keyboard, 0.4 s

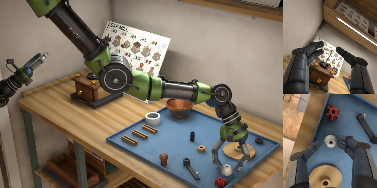R 263 848 1191, -16 95 -26, -95 -8 29, 41, tips 0 -30 146, 12 28 147, -12 28 147. L -420 632 1669, 56 -37 75, 60 -44 -67, 30, tips 0 24 145, 12 -23 146, -12 -23 146. Base. Camera 880, -1 44 90, 100 3 0

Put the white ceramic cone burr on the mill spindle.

R> f5 x11 thumb 0 5 0 index 0 -4 0 middle 0 -6 0 L> x1
